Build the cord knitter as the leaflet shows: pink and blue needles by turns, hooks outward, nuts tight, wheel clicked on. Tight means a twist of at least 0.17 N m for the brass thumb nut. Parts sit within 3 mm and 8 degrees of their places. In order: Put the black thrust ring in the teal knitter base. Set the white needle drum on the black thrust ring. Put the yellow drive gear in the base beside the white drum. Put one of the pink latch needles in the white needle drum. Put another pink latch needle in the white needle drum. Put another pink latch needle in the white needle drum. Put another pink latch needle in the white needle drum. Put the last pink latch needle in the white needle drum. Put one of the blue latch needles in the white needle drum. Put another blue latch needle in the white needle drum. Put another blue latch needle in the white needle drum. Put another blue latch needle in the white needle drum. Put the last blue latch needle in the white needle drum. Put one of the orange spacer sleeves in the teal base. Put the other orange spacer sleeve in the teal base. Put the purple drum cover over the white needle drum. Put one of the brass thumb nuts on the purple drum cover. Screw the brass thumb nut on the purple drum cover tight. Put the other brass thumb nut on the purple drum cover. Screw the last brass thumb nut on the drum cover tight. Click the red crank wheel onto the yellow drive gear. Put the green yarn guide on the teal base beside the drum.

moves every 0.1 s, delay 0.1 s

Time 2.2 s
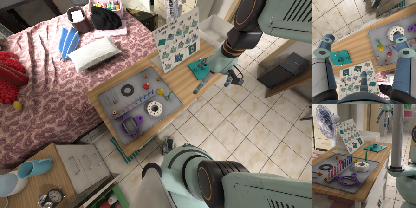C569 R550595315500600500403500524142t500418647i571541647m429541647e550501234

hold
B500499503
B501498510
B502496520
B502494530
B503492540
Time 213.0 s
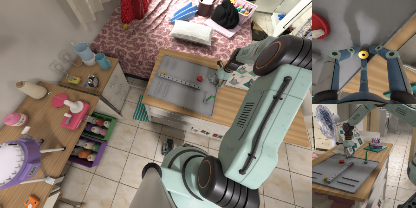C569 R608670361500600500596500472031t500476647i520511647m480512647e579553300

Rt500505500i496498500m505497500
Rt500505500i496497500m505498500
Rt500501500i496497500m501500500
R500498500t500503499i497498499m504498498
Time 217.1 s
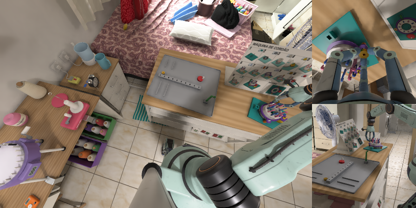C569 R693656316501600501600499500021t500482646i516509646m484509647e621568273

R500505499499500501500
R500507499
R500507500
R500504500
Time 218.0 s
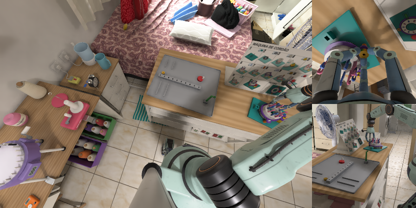C569 R693659316500600500600500500021t500482646i516509646m484509647e622570273

Rt500501500i499499500m501499500
Rt500499500i501501500m499501500
Rt500497500i503502500m497502500
Rt500495500i504503500m495503500
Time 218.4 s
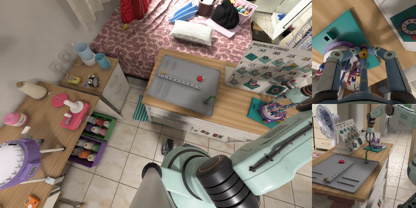C569 R693659316500600500600500500023t500480647i517509647m483509647e622571273

Rm496502500
Rm497502500
R500500500
hold
R500501500
R500502500
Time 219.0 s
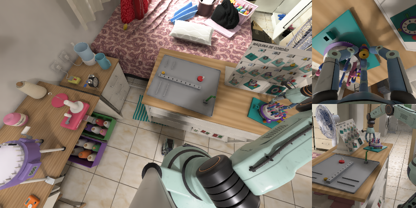C569 R693660316500600500600500500033t500476647i521512647m479512647e622571273

hold
hold
hold
R506500505502500500500
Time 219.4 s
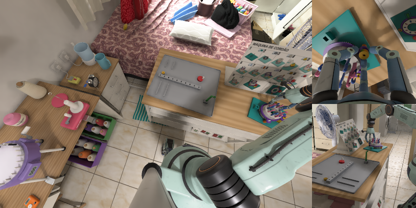C569 R693660316500600500600500500033t500476647i521512647m478512647e622571273

R510501511503501499500
R508501516
R504500518501500499500
R501501511
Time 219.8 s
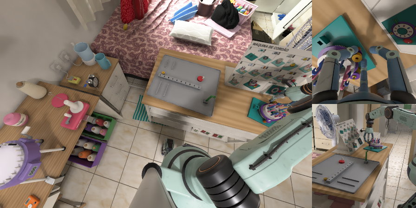C569 R696660321501600503600499500033t500475647i521512647m478512647e623578274

hold
hold
R491499508
R483499513
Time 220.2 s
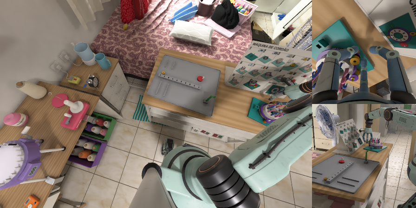C569 R696661323501600503600499500033t500475647i521512647m478512647e623581275

R486499506
R494500493
R500501490
R503501492m497496500
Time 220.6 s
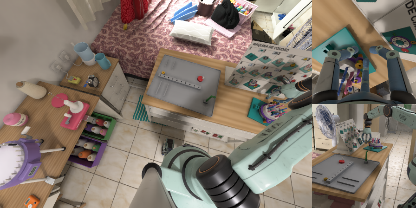C569 R691660324501600503600499500032t500475647i521512647m484517646e620574276

R504501493m494494501
R503500492m493493501
R502500492m493495501
R500500492m492495501
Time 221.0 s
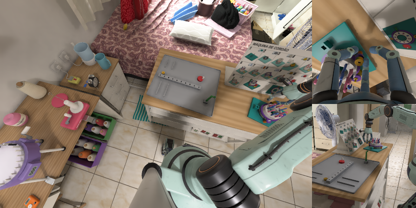C569 R693660322501600503600499500032t500476647i521512647m484516646e621574275

R497501491
R497501491m492494501
R500500491m494492500
R505500494m496490499
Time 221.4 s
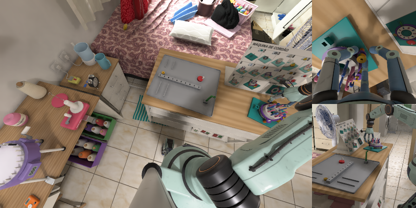C569 R693660319501600503600499500035t500476647i521512647m476515648e621571274

R509500506m499494499
R507501518m503501500
R496501522m505504500
R486500518m505501500
